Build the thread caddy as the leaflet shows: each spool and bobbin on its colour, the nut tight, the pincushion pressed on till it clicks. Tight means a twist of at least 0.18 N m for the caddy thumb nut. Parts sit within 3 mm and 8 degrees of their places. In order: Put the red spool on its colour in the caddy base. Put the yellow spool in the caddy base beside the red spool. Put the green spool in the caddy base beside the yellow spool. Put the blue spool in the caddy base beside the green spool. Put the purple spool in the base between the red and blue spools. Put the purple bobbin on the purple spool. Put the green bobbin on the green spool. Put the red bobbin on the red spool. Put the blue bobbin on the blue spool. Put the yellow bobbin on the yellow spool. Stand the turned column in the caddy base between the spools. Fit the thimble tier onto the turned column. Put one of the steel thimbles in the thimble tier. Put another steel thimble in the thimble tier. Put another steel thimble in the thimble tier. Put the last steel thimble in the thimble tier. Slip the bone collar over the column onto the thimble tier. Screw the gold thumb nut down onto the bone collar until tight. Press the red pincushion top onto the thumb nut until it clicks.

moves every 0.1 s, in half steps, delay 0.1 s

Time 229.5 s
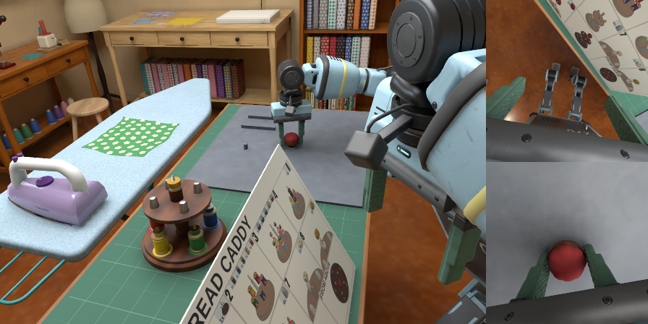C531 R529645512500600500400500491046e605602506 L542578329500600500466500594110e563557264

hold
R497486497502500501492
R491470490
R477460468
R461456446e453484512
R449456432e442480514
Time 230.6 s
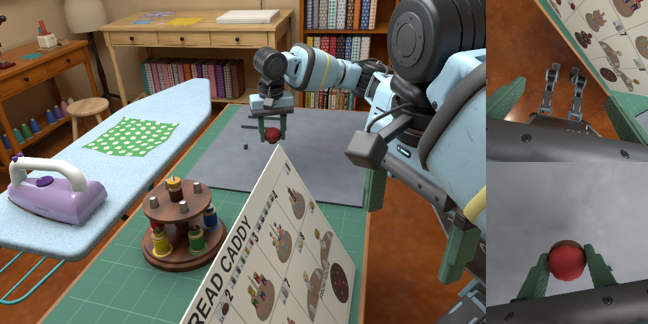C531 R511627486500600501401500490046e577596509 L542578329500600500466500594110e563557264

R441462421500496500500
R441462420
R441462420499496502500
R441462421
R442460422500496500500
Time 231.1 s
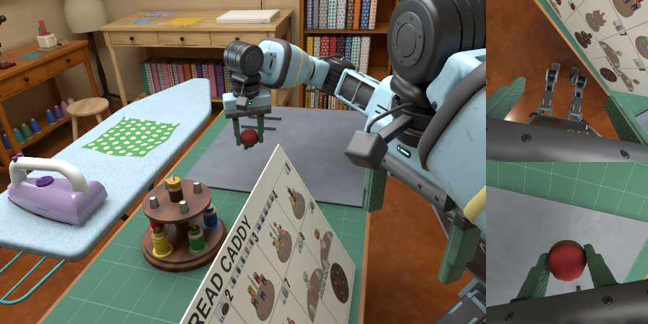C531 R495617464500600501401500486046e551590502 L542578329500600500466500594110e563557264

R443458420
R443458420500498500500
R442456422499496502500
R444456423e434446441
R444456423500498500500e448434440
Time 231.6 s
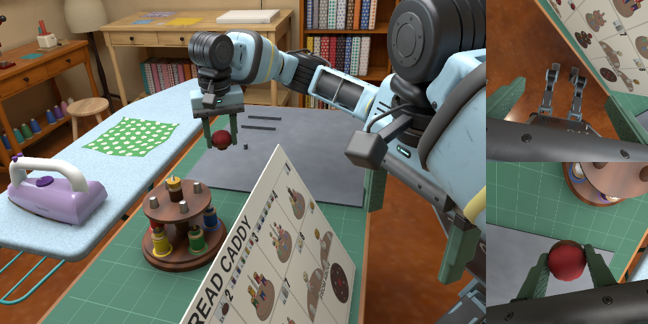C531 R479605442501600501401501483046e530579488 L541578329500600500466500594110e563558264

R443458420500498500500e452426431
R441466420499496502500e455426423
R440480419e462436422
R442496422499498502500e462458422
R456514441
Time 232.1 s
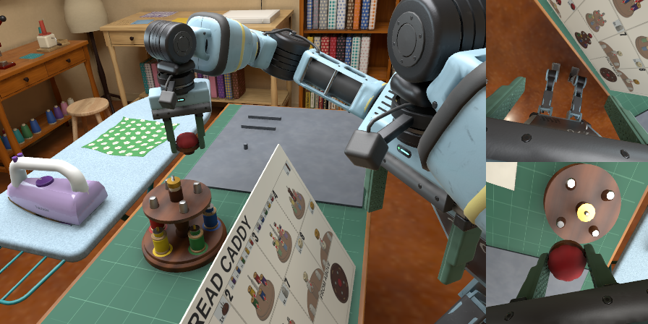C531 R463597420500600501402501482046e518561466 L542578329500600500466500594110e563557264

R472526464
R487520485
R497508497
hold
hold
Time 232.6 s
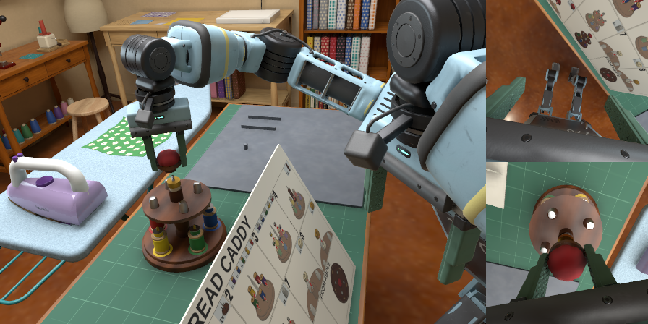C531 R458600413500600501402500481046e515562462 L542578329500600500466500594110e563557264

R500510500
R503520499498498499500
R503520499
R502516501
R500516500
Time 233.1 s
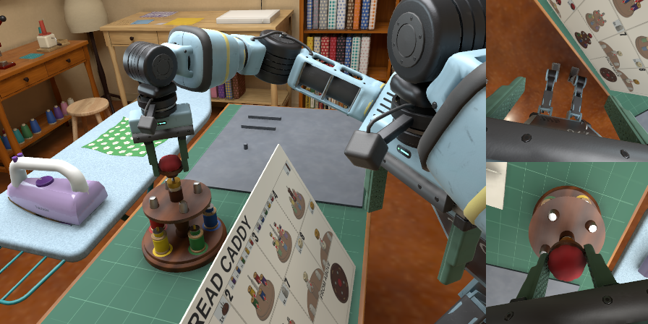C531 R459604413500600500402500480046e515563463 L541578329500600500466500594110e563557264

R500516500
hold
R500506500
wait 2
R500504500
R500502500
R500500500
hold
R500498500
hold
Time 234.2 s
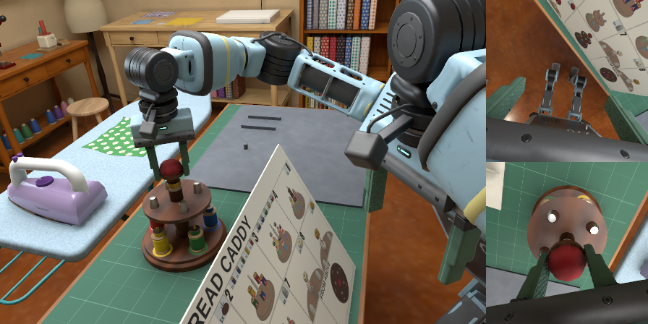C531 R459605413500600500402500480046e515564464 L541578329500600500466500594110e563558264

hold
R500498500500500500518
R500496500502500501500
R500482500
R500466500
R500452500
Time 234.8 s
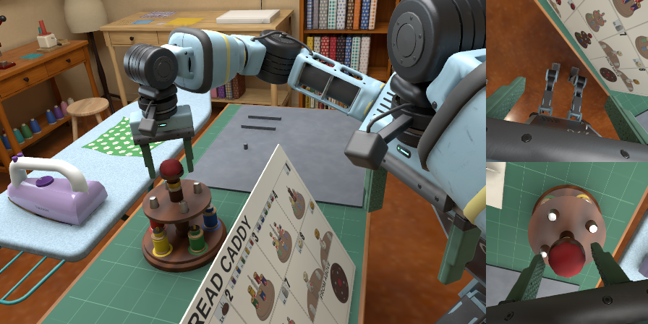C531 R459601413500600500402500480064e516562462 L541578329500600500466500594110e563557264

R504444500
R515436500
R532432501
R556446507e533470525
R575466509e543470541
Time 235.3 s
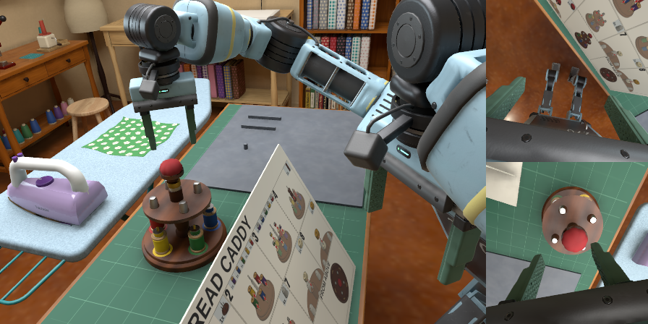C531 R466585413500600500402500480064e520554463 L541578329500600500466500594110e563558264

R584484508e550474546
R584494507e548480545
R569498506e539486535
R549498504e532486523
R525500502
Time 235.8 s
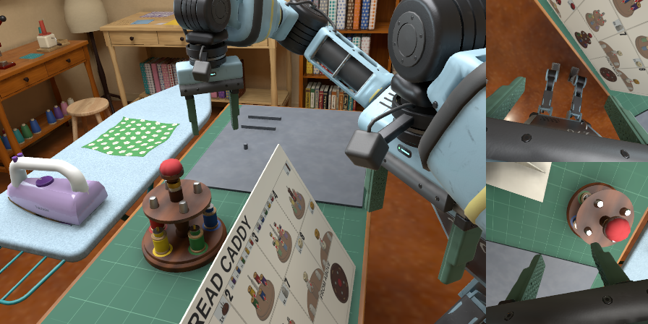C531 R485583415500600500402500480064e531549473 L542578329500600500466500594110e563558264

R509500500
hold
hold
hold
hold
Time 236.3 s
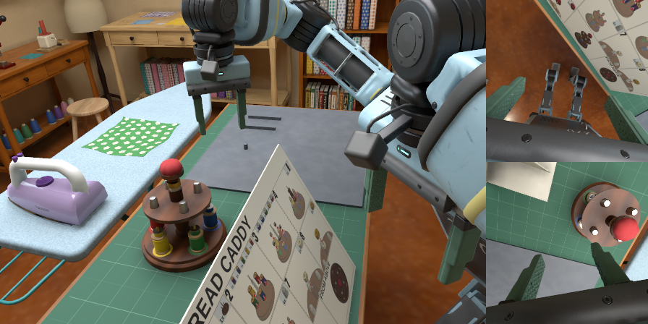C531 R486583415500600500402500480064e532549474 L542578329500600500466500594110e563558264

hold
hold
hold
hold
hold
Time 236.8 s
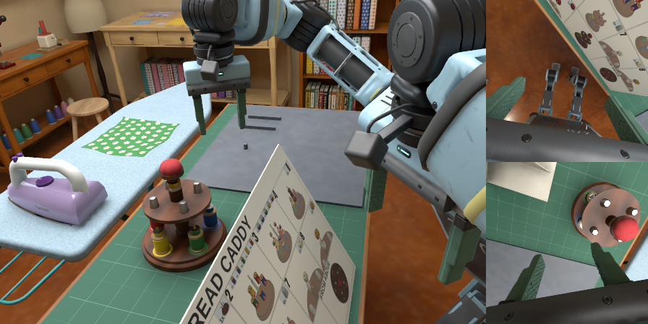C531 R486583415500600500402500480064e532549474 L542578329500600500466500594110e563558264

done
